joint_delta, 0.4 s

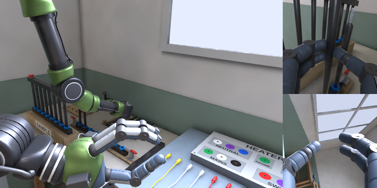R joints 0 -48 141 0 -28 1, 404 -221 423, 97 0 25, -25 0 97, 30, tips 0 -24 146, 12 23 147, -12 23 147. L joints 40 6 59 -88 -94 -154, 145 551 183, -100 9 0, 9 100 1, 7, tips 0 12 144, 12 -12 146, -12 -12 146. Torso joints 751. Base. Camera 357 -504 619, 8 94 -34, 100 -8 3

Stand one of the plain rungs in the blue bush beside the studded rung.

Rt500500500i500500500m500500500 L500514459502501527493t500479489i500519491m500520490
